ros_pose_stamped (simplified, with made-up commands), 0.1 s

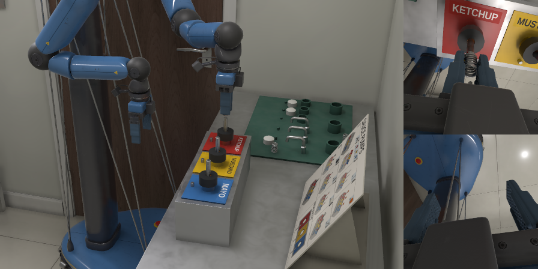R 162 -215 92, 0 0 -100, -1 -100 0, 94. L 457 -280 245, 0 0 -100, 3 -100 0, 19. Base. Camera 734 -1700 925, -21 86 -47, 97 24 1
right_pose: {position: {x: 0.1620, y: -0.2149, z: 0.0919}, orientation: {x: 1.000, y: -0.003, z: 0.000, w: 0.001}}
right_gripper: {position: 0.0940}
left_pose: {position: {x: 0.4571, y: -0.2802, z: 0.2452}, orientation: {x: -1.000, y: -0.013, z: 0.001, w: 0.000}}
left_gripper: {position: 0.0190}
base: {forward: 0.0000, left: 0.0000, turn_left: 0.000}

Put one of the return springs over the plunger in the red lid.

right_pose: {position: {x: 0.1621, y: -0.2150, z: 0.0919}, orientation: {x: 1.000, y: -0.003, z: 0.000, w: 0.001}}
left_pose: {position: {x: 0.4572, y: -0.2803, z: 0.2339}, orientation: {x: -1.000, y: -0.013, z: 0.001, w: -0.001}}
left_gripper: {position: 0.0001}
base: {forward: 0.0000, left: -0.0002, turn_left: 0.000}
